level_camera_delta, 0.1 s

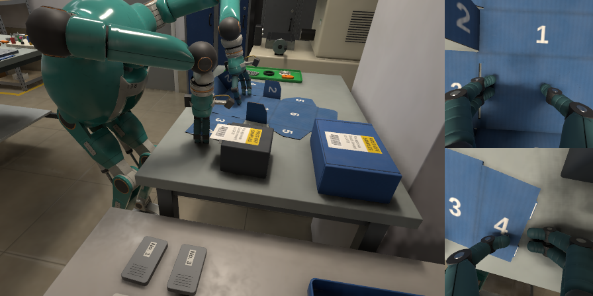R -44 394 682, -1 99 17, 0 17 -99, 24, tips 0 -22 130, 12 20 130, -12 20 130. L 87 376 949, 25 97 -7, -36 3 -93, 74, tips 0 45 145, 12 -45 146, -12 -48 145. Base. Camera 1246, 2 54 84, 100 -3 0

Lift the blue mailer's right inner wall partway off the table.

R502502502500500500501i500500501m500501501 L500516502502500500501t500502501i500500500m500504501 B500500500
